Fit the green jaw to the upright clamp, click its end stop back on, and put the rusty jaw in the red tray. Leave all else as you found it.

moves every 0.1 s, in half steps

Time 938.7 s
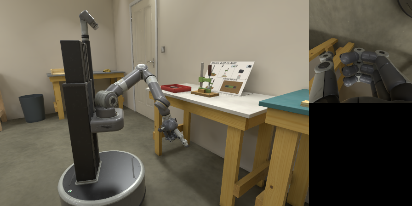C514 R532638503532595494440525576044t500407676i530475619m500475619r470475619e473527586

R500540500e498540500
R500540500e498542500
R500542500e500544502
R500542500e500542500
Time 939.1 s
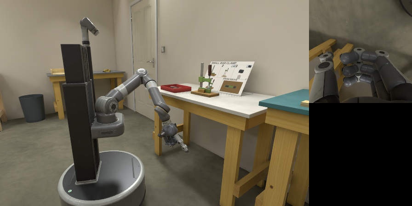C514 R532648503532595494440525576044t500407676i530475619m500475619r470475619e473536586

R500542500e500542500
R500544500e502544500
R500540500e500540500
R500540500e500540500
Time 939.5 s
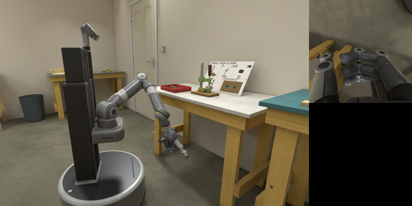C514 R533657503532595494440525576044t500407676i530475619m500475619r470475619e473545586

R498540500e500540500
R500540500e500540500
R500538500e500540500
R500538500e500538500
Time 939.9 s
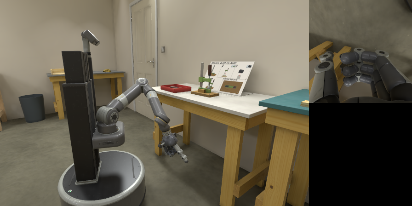C514 R532666503532595494440525576044t500407676i530475619m500475619r470475619e473554586

R500538500e500538500
R500538500e500538500
R500538500e500538500
R500538500e500538500
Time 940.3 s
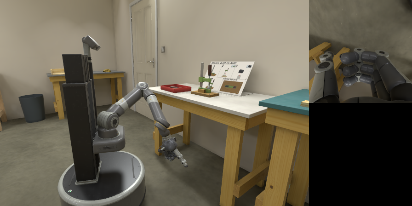C514 R532675503532595494440525576044t500407676i530475619m500475619r470475619e473563586

R500536500e498538500
R500538500e498540500
R500544500e500542500
R500544500e502544500
